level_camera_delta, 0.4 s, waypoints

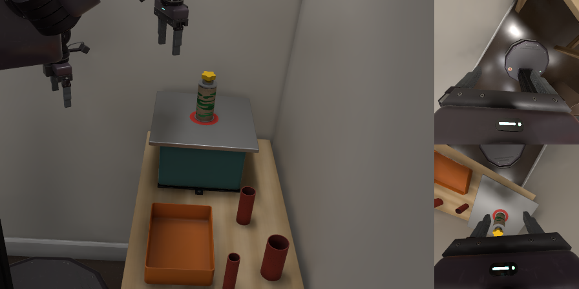R -82 508 1265, -1 100 0, -55 -1 83, 72. L -422 747 1348, 0 100 0, 55 0 -83, 110. Base. Camera 939, 6 55 84, 99 -11 0

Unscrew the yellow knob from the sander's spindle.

R541510510500582499500 L500500500500500500500 B500500500
